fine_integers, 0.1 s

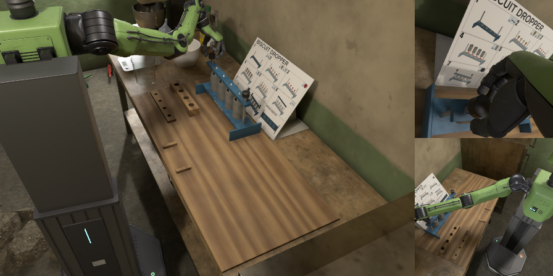R 447 -622 227, -11 17 -98, -39 -91 -11, 36, tips 14 21 124, 23 73 125, 6 72 124, -10 40 63. Base. Camera -906 -228 969, 72 -20 -66, -26 -96 0
44732,-62177,22689,-29304,5911,2176,3641,1404,2099,12425,2349,7297,12492,587,7182,12429,-977,4036,6336,0,0,0

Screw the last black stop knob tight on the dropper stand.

44872,-62200,22622,-29978,-1250,4919,3858,1488,1960,12426,2292,7342,12492,586,7348,12501,-977,4044,6457,-2,-1,0
